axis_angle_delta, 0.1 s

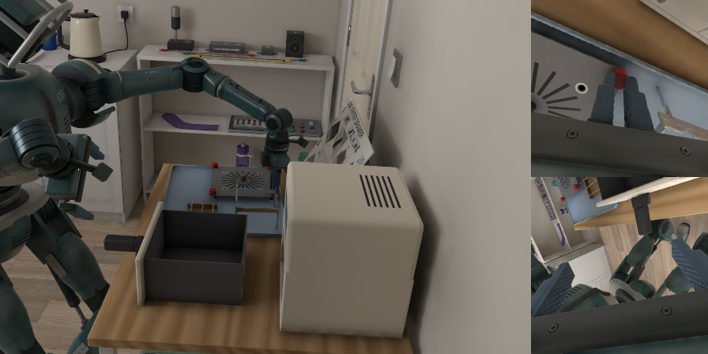R 407 -173 1079, -14 70 -70, 27 -65 -71, 110. L 523 450 826, 0 0 -100, 64 -77 0, 12. Base. Camera 1090 -911 1587, -36 82 -44, 90 43 5

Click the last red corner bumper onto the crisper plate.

right position: 0.1 0.1 0.0; rotation: -0.55 0.83 0.09 0.1
left position: 0.0 0.0 0.3; rotation: -0.74 0.49 -0.47 0.3
base: 0.0 0.0 0.0
